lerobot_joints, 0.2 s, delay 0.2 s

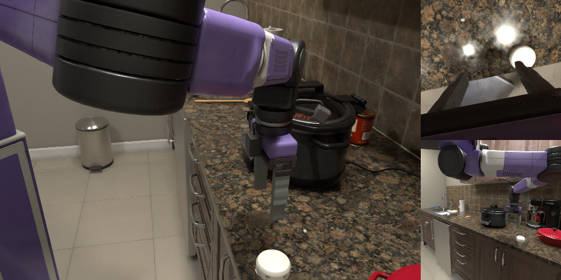R joints 19 90 -105 119 -98 75 -124, 664 243 140, 1 2 -100, 70 -71 -1, 88. Torso joints 588. Camera 891 -286 534, -51 74 -43, 82 57 1
{"j1.pos": 19.4, "j2.pos": 90.4, "j3.pos": -105.2, "j4.pos": 118.9, "j5.pos": -97.9, "j6.pos": 75.4, "j7.pos": -124.3, "grip.pos": 80, "t1.pos": 587.6}

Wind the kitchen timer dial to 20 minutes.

{"j1.pos": 26.3, "j2.pos": 89.3, "j3.pos": -109.2, "j4.pos": 115.1, "j5.pos": -98.9, "j6.pos": 72.7, "j7.pos": -134.7, "grip.pos": 80, "t1.pos": 587.7}
